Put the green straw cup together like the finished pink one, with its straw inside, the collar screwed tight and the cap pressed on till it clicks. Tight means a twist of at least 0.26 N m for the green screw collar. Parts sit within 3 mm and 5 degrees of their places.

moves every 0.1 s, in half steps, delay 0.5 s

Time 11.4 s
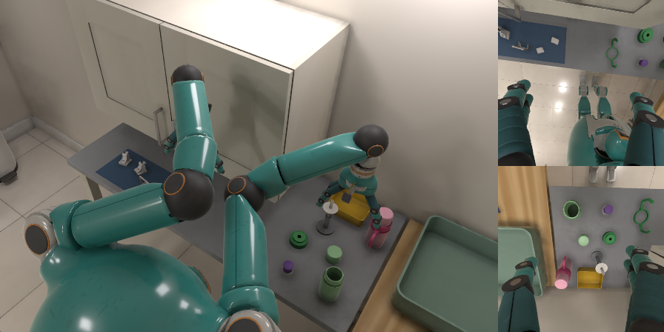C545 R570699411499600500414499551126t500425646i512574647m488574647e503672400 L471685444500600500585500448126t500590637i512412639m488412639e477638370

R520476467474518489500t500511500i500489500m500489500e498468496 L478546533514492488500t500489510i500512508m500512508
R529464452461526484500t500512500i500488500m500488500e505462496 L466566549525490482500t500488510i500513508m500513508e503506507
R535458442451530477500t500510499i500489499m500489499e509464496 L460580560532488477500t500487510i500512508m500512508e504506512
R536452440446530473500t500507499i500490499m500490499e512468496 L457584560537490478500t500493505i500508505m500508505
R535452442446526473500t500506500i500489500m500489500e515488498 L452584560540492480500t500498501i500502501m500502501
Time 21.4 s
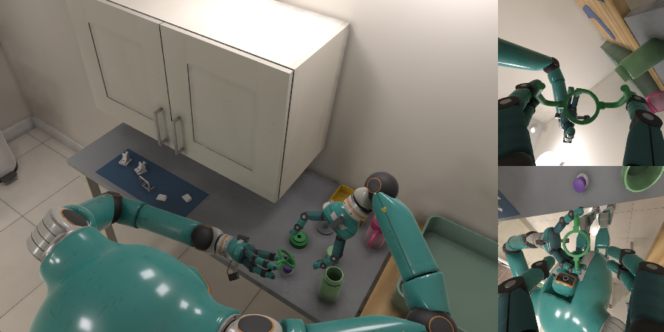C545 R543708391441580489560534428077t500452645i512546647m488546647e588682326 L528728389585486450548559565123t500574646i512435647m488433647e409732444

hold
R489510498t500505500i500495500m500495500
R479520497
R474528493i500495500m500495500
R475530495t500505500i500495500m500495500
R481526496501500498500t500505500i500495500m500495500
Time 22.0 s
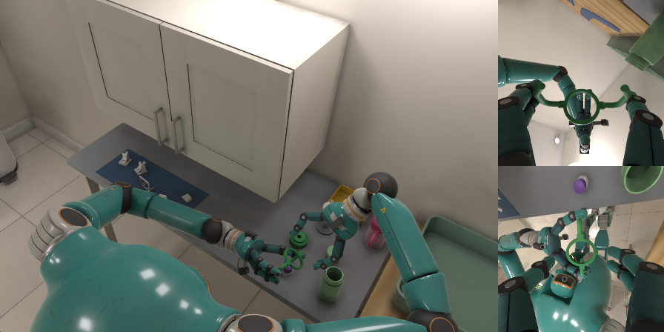C545 R543708391442580489561535428077t500452645i512546647m488546647e588681326 L530725388582486445555546570123t500574646i512435647m488433647e413728446

R488518497t500505500i500495500m500495500
R494508499t500505500i500495500m500495500
Rt500505500i500495500m500495500 Lt500489503i500509502
Rt500505500i500495500m500495500
R500500500t500500501i500495500m500501500
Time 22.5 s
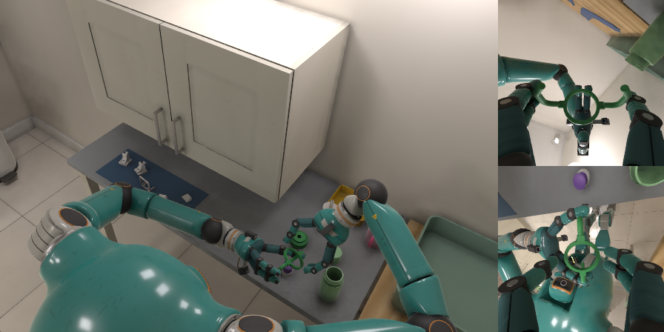C545 R537715390442581489561534428065t500458645i512540647m488540647e588684325 L530725388582486445555547570123t500574646i512435647m488433647e413728446

Ri500499500m500499500
Rt500505499i500497499m500496499
Rt500511498i500495499m500492499
Rt500513497i500492498m500491498
Ri500492499m500491499
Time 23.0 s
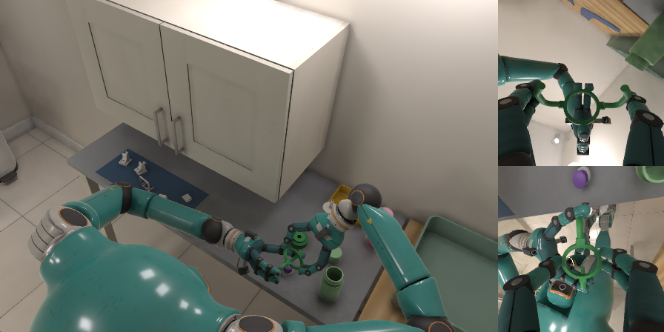C545 R536716390442581490561534428054t500464645i512534647m488536647e588685325 L530725388582486445555547570123t500574645i512435647m488433647e413728446

Ri500491499m500490499
Lt500492503i500507502m500509502
R500502500 L500502500t500497501i500502501m500503501
Lt500501500i500499500m500499500
L500502500t500502500i500498500m500498500
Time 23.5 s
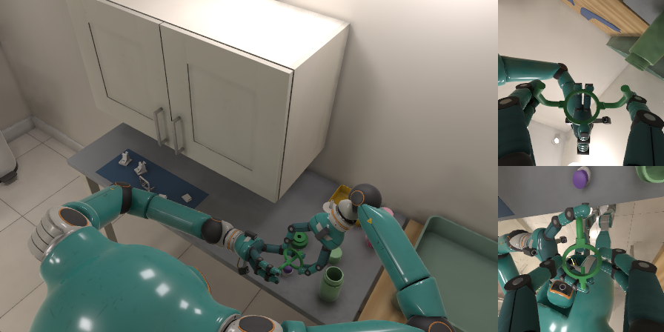C545 R536716390442581490561534428051t500465645i512533647m488535647e588685325 L530725388582486445554546570122t500574645i512435647m488433647e413728446

R502498501500502500500 L499504502t500503500i500497500m500497500
R515486502500508496500 L486516503503498502500t500503499i500496500m500496500
R528472503497516489500 L475528506507494504500t500510493i500485495m500488495
R540476503493530477500 L477534507520486510500t500507495m500488495
R550488502490544466500 L486536508533476515500
R556502501490550462500 L505534508538472518500t500501500
R558512500491552460500 L525532505538470518500i500498499
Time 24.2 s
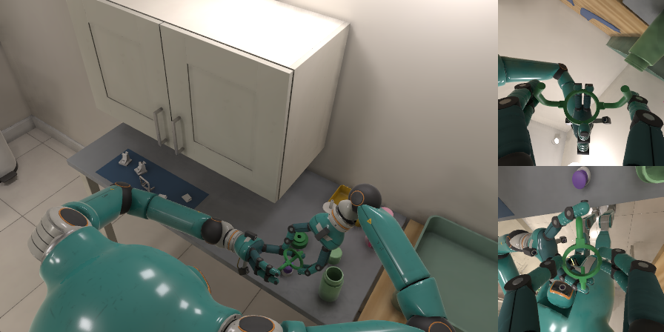C545 R536716390442581490560534427051t500465645i512533647m488535647e588684324 L530726388582487445554546570126t500578645i512432647m488429646e412729446

R560518501490552459500 L544528505540470519500
R559520503490552462500 L554528507539470521500t500499500
R550520502491546464500 L552524506534472518500
R539520500492536470500 L545520503528478515500
R523522500495524481500 L533514503522484511500
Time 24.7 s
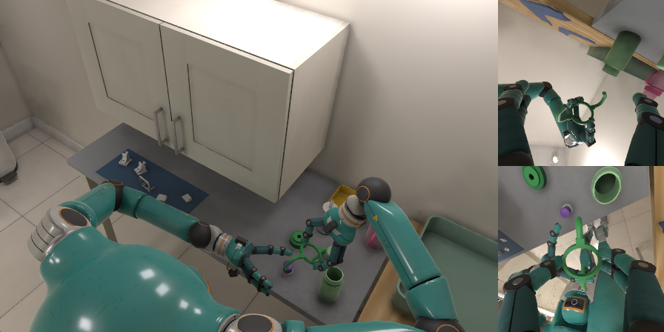C545 R550713391465594501536515408051t500465645i512533647m488535647e588675319 L527736390591510461534531589126t500585640i512418642m488417642e410726448

R512524500498512492500 L522508502514488508500
R504516500499504497500 L512504500
L504502500
hold
hold
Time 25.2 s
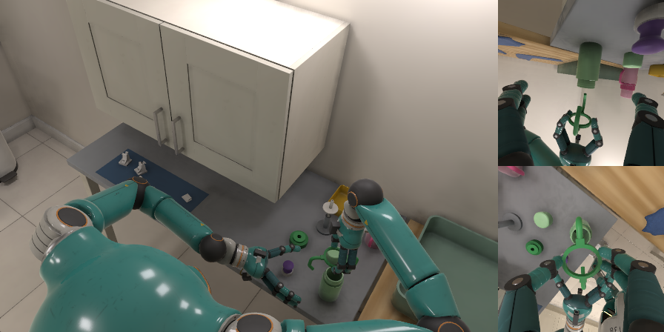C545 R564719391497600501498501400051t500465645i512533647m488535647e588673320 L540744392594533490510504599126t500584640i512417641m488417642e430722446

hold
R501520503 L507498500t500496503i500505503m500505503
R504540505 L513498501t500489505i500512505m500513505
R502552504499500502500 L518498501t500488505i500512505m500513505
R501554503e501516503 L518498501t500490503i500511503m500511503
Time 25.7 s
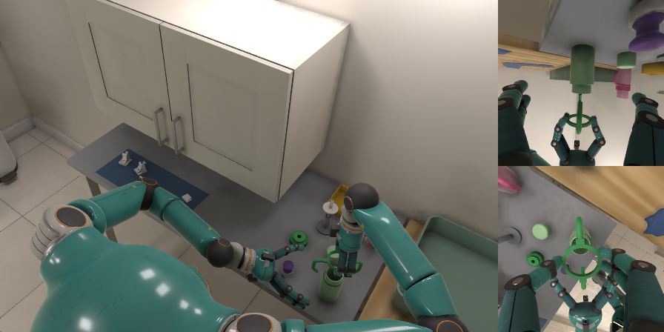C545 R565722391500600501494501400051t500465645i512533647m488535647e588674320 L542745392593536495506500600126t500584640i512417641m488417642e432722445

R500546500e500510500 L514498499i500511501m500511501
R500528500 L511500502t500497500i500513500m500512500
R500514500 Lt500497500i500512500m500511500
Lt500490500i500512500m500511500
Lt500489500i500512500m500512500
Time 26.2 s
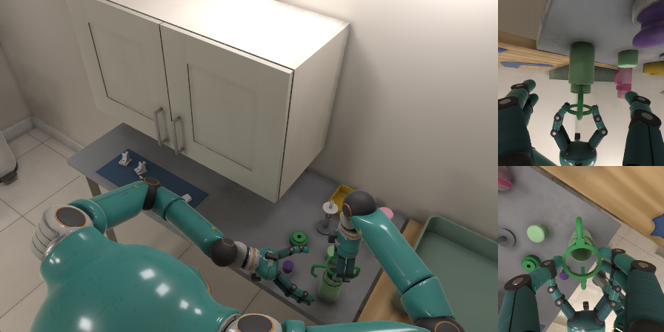C545 R566732392499600500494500400051t500465645i512533647m488535647e588678321 L546744393593536495506500600126t500573645i512429646m488430646e435721444

Lt500490500i500505500m500510500
Lt500491500i500505500m500505500
Lt500492500i500503500m500503500
Lt500491500
Lt500501500i500503500m500503500
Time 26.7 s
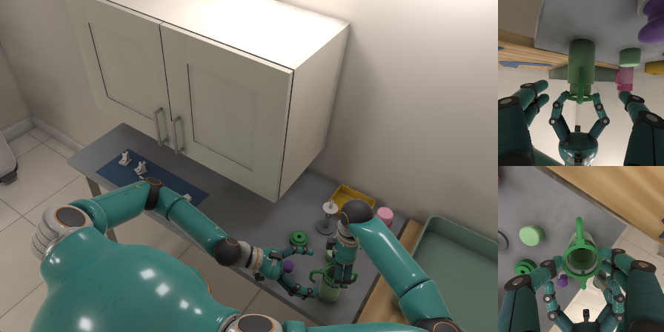C545 R566736392499600500494500400051t500465645i512533647m488535647e588679320 L547744393593536495506500600098t500562646i512448647m488447647e436721444

Lt500497500i500506500m500506500
Lt500497500i500501500m500499500
R500502500 Lt500495500i500502500m500501500
R503508499 Lt500498500i500498500m500497500
R503512499 Li500498500
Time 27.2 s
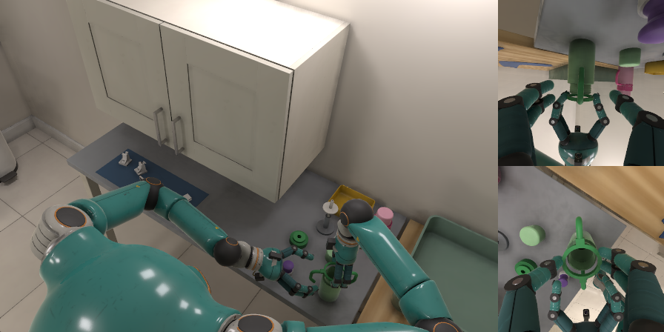C545 R566736392499600500494500400051t500465645i512533647m488535647e588679320 L547744393593536495506500600081t500551646i512453647m488453647e436721444

R500510500
R500510500
R500512500
R500512500
R500510500
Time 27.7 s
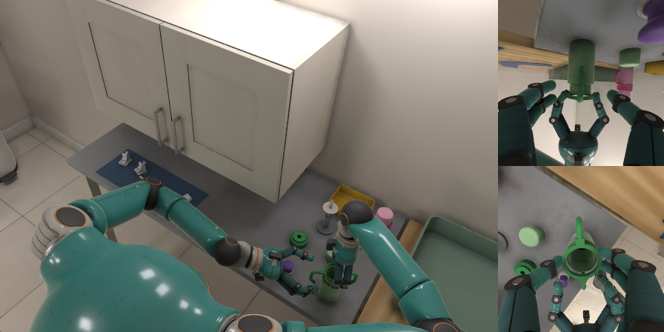C545 R566737392499600500494500400051t500465645i512533647m488535647e588679320 L547744393593536495506500600077t500548646i512455647m488454647e436721444

R500510500
R500510500
R500510500
R500510500
hold
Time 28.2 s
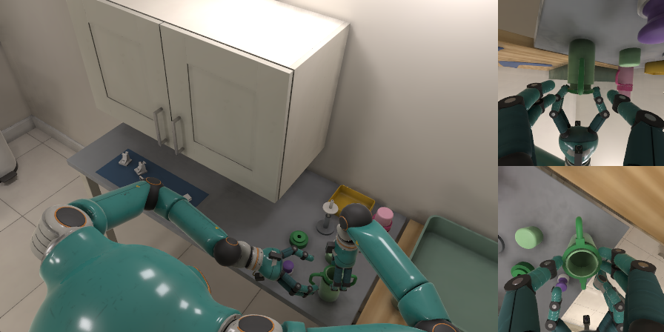C545 R566740392499600500494500400051t500465645i512533647m488535647e588681320 L547744393593536495506500600078t500548646i512454647m488454647e436721444

R500502500
hold
hold
R500502500t500507499i500494499m500494499
R500504500t500502500i500499500m500498500
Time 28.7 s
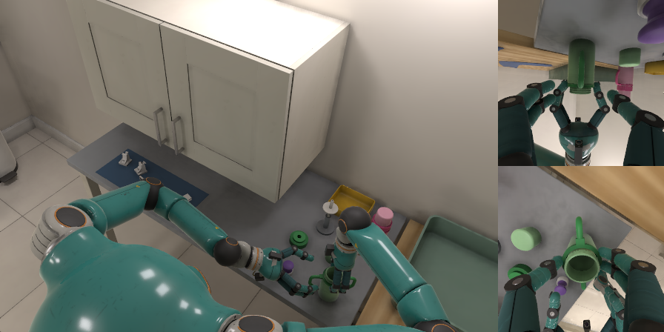C545 R566743392499600500494500400052t500465645i512533647m488535647e588682320 L547744393593536495506500600078t500548646i512454647m488454647e436721444

Rt500499500i500501500m500501500
R500498500t500498500i500503500m500502500
R500474500t500497500i500504500m500504500
R499444502t500495500i500506500m500506500
R500414507498502499500t500493500i500507500m500506500
R502402520498504499500t500495500m500504500
R505426557500504500500 L500500500
R510460592500504500500
R510482611498504499500
R510488616498506499500
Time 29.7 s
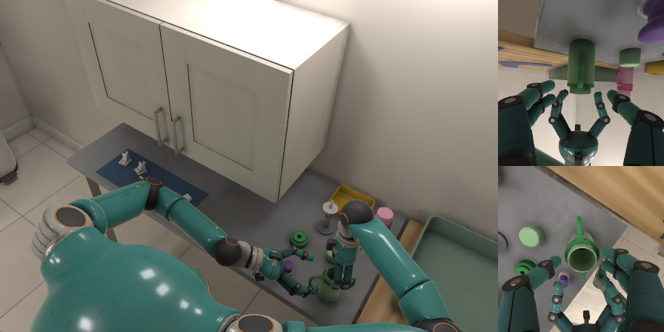C545 R566732392499600500493500400064t500459645i512539647m488541647e588678321 L547744393593536495506500600078t500548646i512454647m488454647e436721444

R510490616
R510490616501504498500
R511492614502504497500
R511496609502504497500
R509516587504504498500
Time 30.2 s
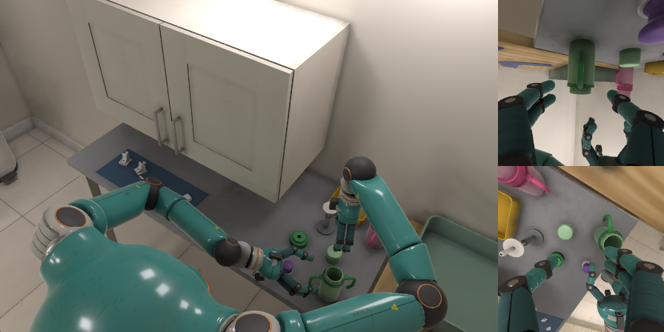C545 R568720416499600499489498401068t500457645i512542647m488543647e584678346 L547744393593536495506500600078t500548646i512454647m488453647e436721444

R507538562504504498500
R507546535502504497500
R503538514501502498500
R502522501
R500510500
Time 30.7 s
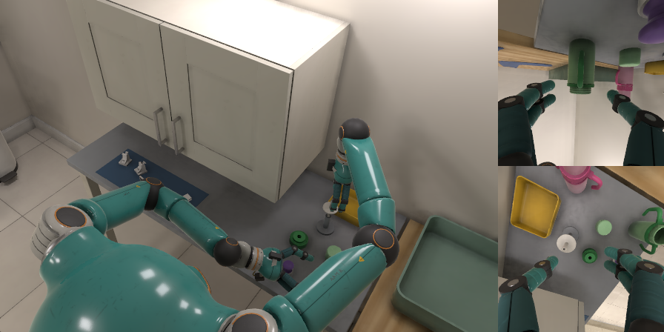C545 R570719445499600499485498401068t500457645i512542647m488543647e568676373 L547744393593536495506500600078t500548646i512454647m488453647e436721444

R500502500
L500500500
hold
hold
R503516499t500505500i500495500m500495500
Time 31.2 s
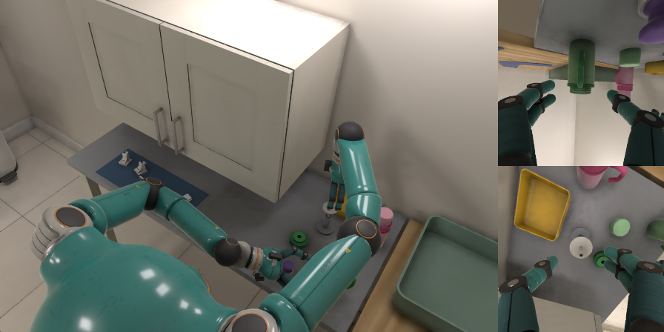C545 R571727449500600499484499401068t500457645i512542647m488543647e564679376 L547744393593536495506500600078t500548646i512454647m488453647e436721444

R504534500
R503544502t500505500i500495500m500495500
R502546501t500505500i500495500m500495500
R500538500501500498500t500505500i500495500m500495500
R500524500t500505500i500495500m500495500
R501510498t500505500i500495500m500495500
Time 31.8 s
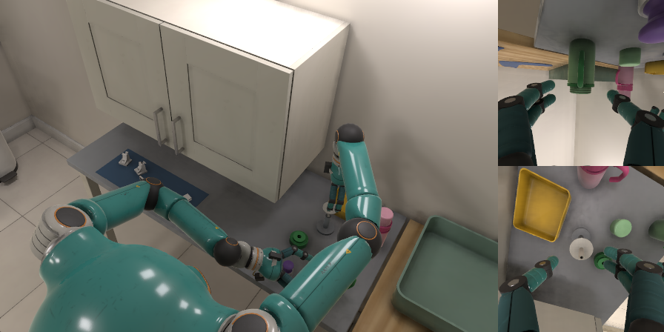C545 R572731449500600499484499401062t500460645i512539647m488540647e565681376 L547744393593536495506500600078t500548646i512454647m488453647e436721444

R500502500t500505500i500495500m500495500
R500500500t500505500i500495500m500495500
Rt500505500i500495500m500495500
Rt500502500i500495500m500498500
Rt500499500i500495500m500499500
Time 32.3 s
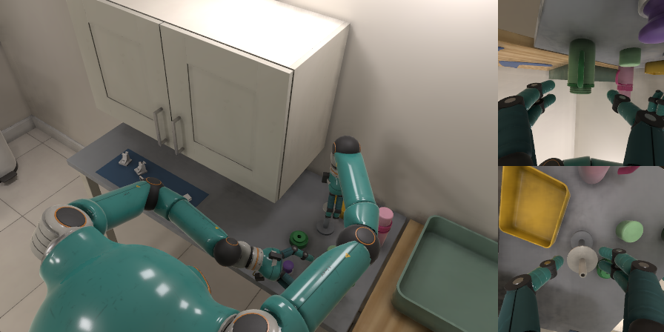C545 R572739449500600500483500401049t500467645i512533647m488533647e565685376 L547744393593536495506500600078t500548646i512454647m488453647e436721444

Rt500504499i500498499m500496499
Rt500509498i500496499m500493499
Rt500513497i500494498m500491498
Ri500493498
R500498500t500508498i500495499m500493498 L503502499
R500486500 L513518501
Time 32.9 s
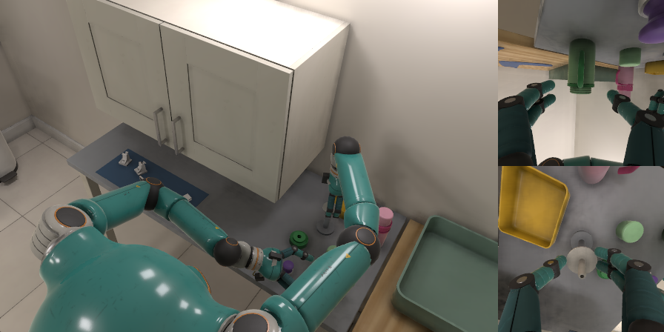C545 R572739449500600500483500401042t500469646i512527647m488530647e565685375 L547744393593536495506500600078t500548646i512454647m488453647e436721444

R500470500 L528536503
R500456500 L546538502
R500446500 L555532498
R500436500500496500500 L548522498
R499430497500492500500 L532512498
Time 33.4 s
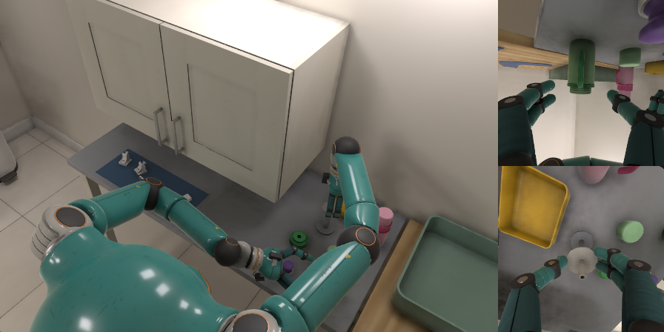C545 R572739449500600500483500401039t500472645i512527646m488529647e565685375 L548745393593536495506500600078t500548646i512454647m488453647e437722443

R497420477499484502500 L514504499
R495418450499478502500 L504502500
R492442420500474500500e557468425
R489472398500476500500t500509498i500494499e566474402
R488486383499476502500t500510497i500493498m500491498e561472390
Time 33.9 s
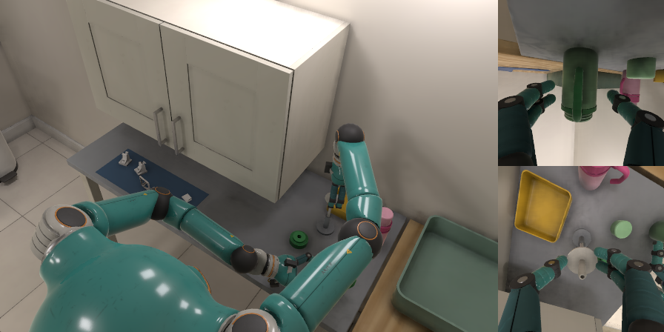C545 R572724449500600500486500401039t500472645i512527647m488529647e565676376 L560753393593536495506500600078t500548646i512454647m488453647e444725437

R488488381498476503500t500511497e549476392
R485488381498476503500e538484394
R487488382499478502500
R488490395499482502500
R490494412498486503500
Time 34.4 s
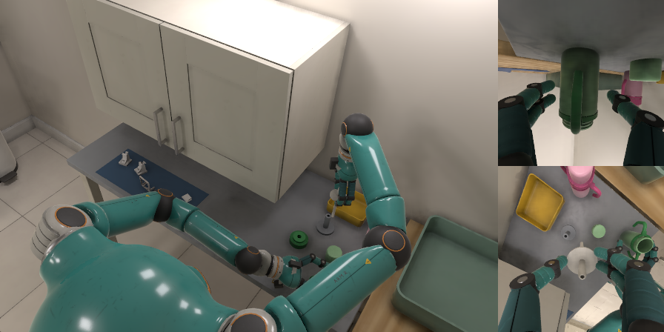C545 R570709430501600501507501400039t500472645i512527647m488529647e579668355 L561754393593536495506500600078t500548646i512454647m488453647e445725437

R492504439
R495516462497498501500t500509498i500494499m500492499 L500500500
R498522480t500508498i500495499m500493499
R500520493t500507498
R499512497499500502500i500495499
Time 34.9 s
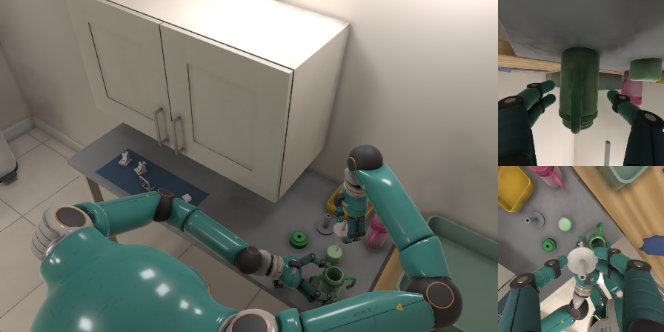C545 R566705400500600501526501404039t500472645i512527646m488529647e586664327 L561754393593536495506500600078t500548646i512454647m488453647e445725437

hold
R500500500
hold
hold
R499518502 L502500501t500495500i500505500m500505500
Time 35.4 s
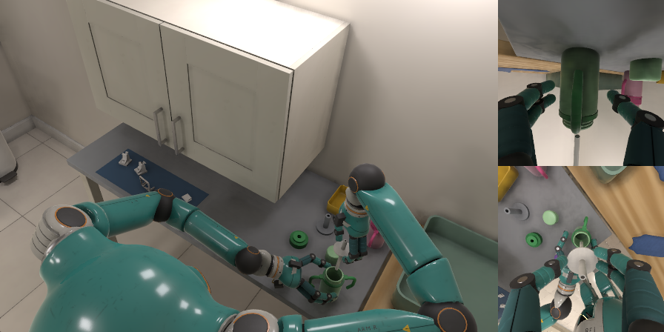C545 R565710392500600500528500404039t500472645i512527646m488529647e586665322 L561754393593536495506500600078t500548646i512454647m488453647e445725437

R499538502 L504502500
R502556501 L507502500i500505500
R500566500 L507502500t500496500i500505500m500505500
R500572500 L504502500t500496500i500505500m500505500
R500572500 L503500499501502498500t500496500i500505500m500505500
R499556502 L503500499t500495500i500505500m500505500
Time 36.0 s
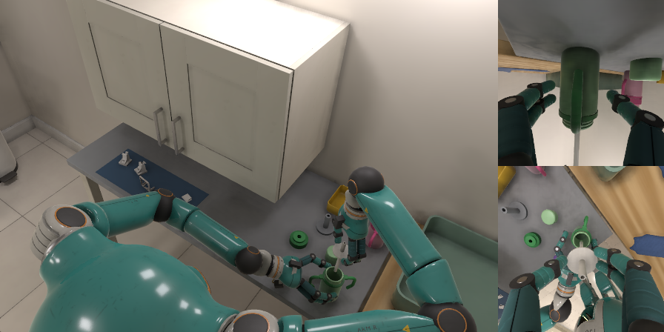C545 R565714392499600499528500404039t500472645i512527646m488529647e587666322 L561754393593536495506500600071t500545646i512457647m488456647e445725436

R500536500e501506498 Lt500495500i500505500m500505500
R500522500 Lt500495500i500505500m500505500
R500512500 Lt500495500i500501500m500505500
Lt500500499m500505500
Lt500497499i500502499m500502499
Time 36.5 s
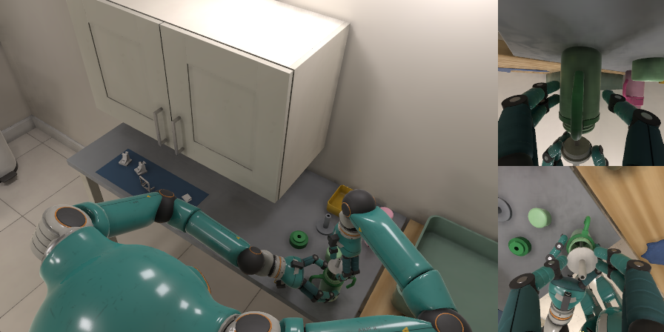C545 R565732392499600499528500404039t500472645i512527646m488529647e588673321 L563754393593535494507500600059t500539646i512463647m488463647e446725436

R500500500 Lt500493498i500506499m500505499
Lt500487498i500509499m500507499
Lt500487498i500509499m500508499
hold
Li500510498m500509498
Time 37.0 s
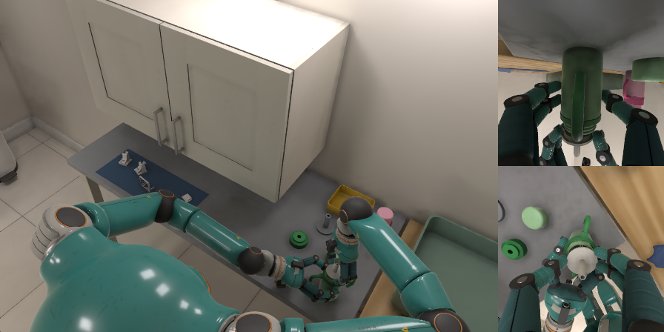C545 R565735392499600499528500404039t500472645i512527646m488529647e588673321 L563754393593535494506500600055t500537646i512465647m488467647e446725436

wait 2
R501500503
R501502505
R500504504
R499508502
R500510500
R500510500
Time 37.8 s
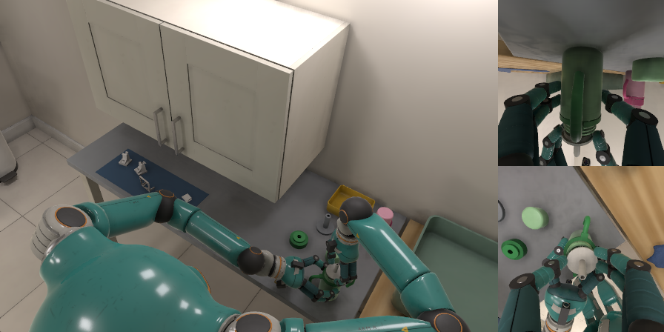C545 R565735392499600500528500404039t500472645i512527646m488529647e588673321 L563754393593535494506500600052t500535645i512465646m488467646e446725436

hold
hold
hold
R500502500t500504499i500498499m500496499 Lt500481496i500516497m500514497
R500504500t500501500i500499500m500499500 Lt500471491i500523494m500522494
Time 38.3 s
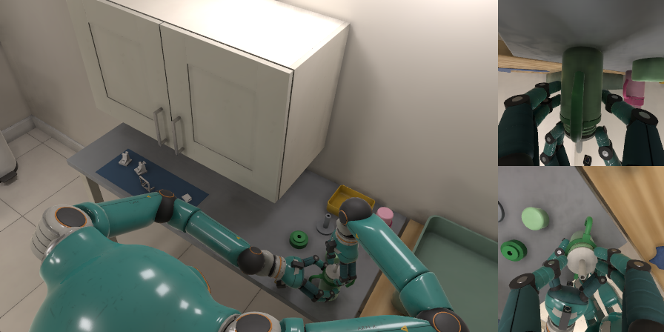C545 R565737393499600500528500404039t500472645i512527646m488529647e588674322 L563754393593535494506500600052t500535645i512466646m488467646e446725436

Rt500498500i500501500m500502500 Lt500469490i500525494m500524494
R500496500498498499500t500497500i500503500m500503500 Li500526493m500524493
R500472500498492499500t500496500i500504500m500504500
R500444504500482500500t500492500i500509500m500507500 Lm500524493
R495426525502452501500t500485500i500516500m500514500
R487430548500422500500m500512500
R479468578500414500500
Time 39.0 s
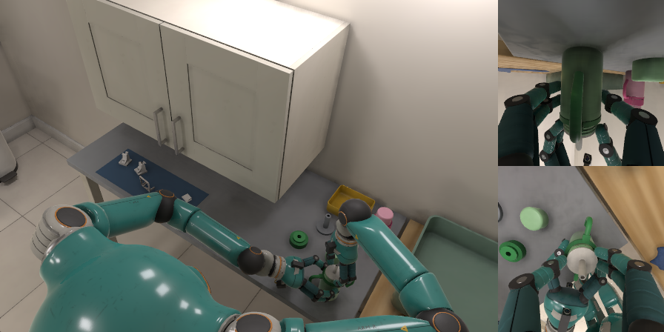C545 R565737393500600499529499404043t500470645i512528647m488531647e588674322 L563754393593535494506500600050t500534645i512466646m488468646e446725436

R472510602500416500500e482520604
R466536608501416498500
R459544604501418498500
R454554596502428501500
R454560589503442499500
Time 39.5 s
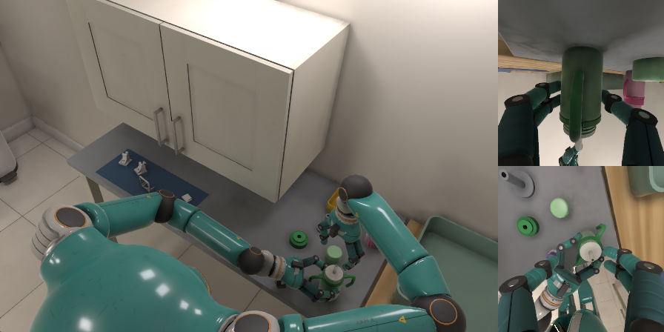C545 R563723403500600499572500431072t500455645i512544647m488545647e586672333 L563754393593535494506500600050t500534645i512466646m488468646e446725436

R465568566503468499500
R478570540503490499500
R490560517
R497542505
R500522500
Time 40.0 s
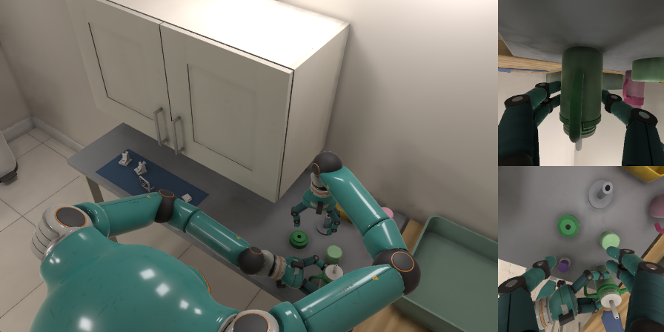C545 R552735430500600499600500494074t500454645i512545647m488546647e576681361 L563754393593535494506500600050t500534645i512466646m488468646e446725436

hold
R500500500500500500500
R500500500
hold
hold
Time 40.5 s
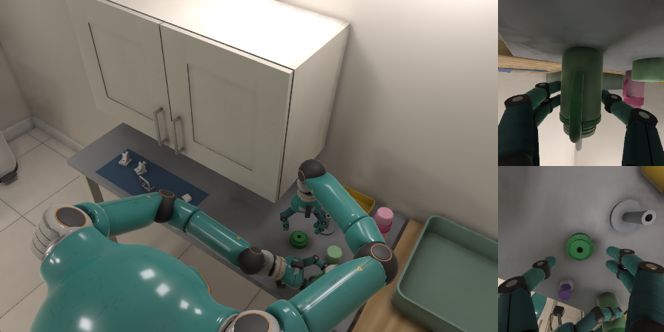C545 R548749436500600500600500498074t500454645i512545647m488546647e573688366 L563754393593535494506500600050t500534645i512466646m488468646e446725436

R499516502t500505500i500495500m500495500
R498532503
R498544503t500505500i500495500
R499544502t500505500i500495500m500495500
R500536500t500505500i500495500m500495500
R500524500t500505500i500495500m500495500
R500512500t500505500i500495500m500495500
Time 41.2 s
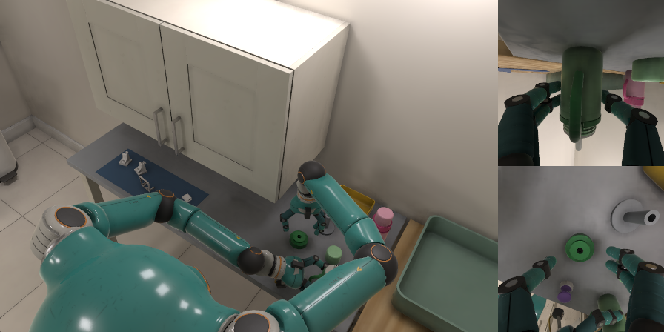C545 R548751436500600500600500498071t500456645i512543647m488544647e572690366 L563754393593535494506500600050t500534645i512466646m488468646e446725436

Rt500505500i500495500m500495500
Rt500505500i500495500m500495500
Rt500499500i500495500m500499500
Rt500505499i500497499m500496499
Rt500516496i500489497m500488497
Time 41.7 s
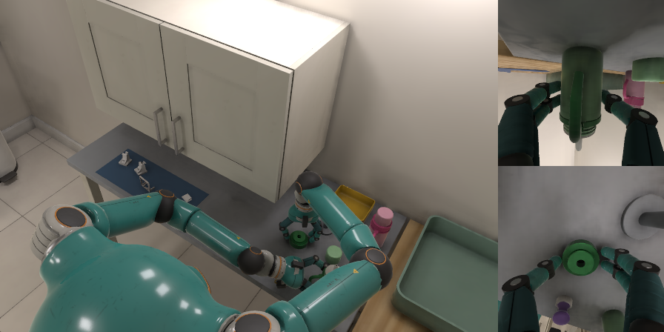C545 R548761437500600500600500498056t500463645i512536647m488537647e571694367 L563754393593535494506500600050t500534645i512466646m488468646e446725436

Rt500527492i500483495m500481495
Rt500528491i500480495m500479495
Rt500528491i500480495m500478495
hold
R500496500
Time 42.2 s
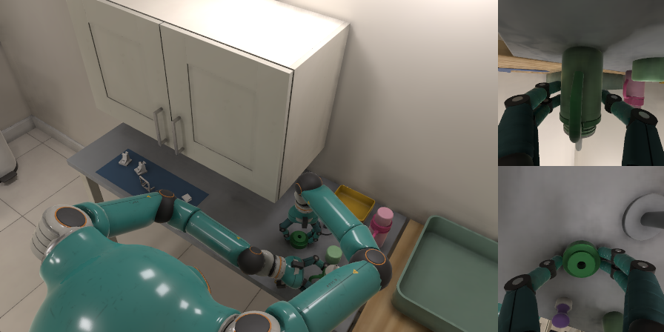C545 R548761437500600500600500498051t500465645i512532646m488534647e572694366 L563754393593535494506500600050t500534645i512466646m488468646e446725436

R500476500
R500450500
R500424496500498500500
R504408489500490500500
R514414464500464500500
